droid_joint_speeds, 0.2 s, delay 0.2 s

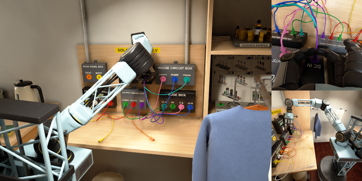R joints 61 52 84 88 -58 77 -77, 778 -182 290, 20 -3 -98, -18 98 -7, 0, tips 0 -14 160, 30 95 176, 0 8 162, -30 95 176. Torso joints 461. Base. Camera -754 -720 836, 87 34 -35, 35 -94 -5

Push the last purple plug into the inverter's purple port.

[-0.02, 0.00, -0.01, -0.02, 0.00, 0.01, 0.00, 1.00, 0.000, 0.000, 0.000, 0.000, 0.000, 0.000, 0.000, 0.000, 0.000, 0.000, 0.000, 0.000, 0.000, 0.000, 0.000, 0.00]
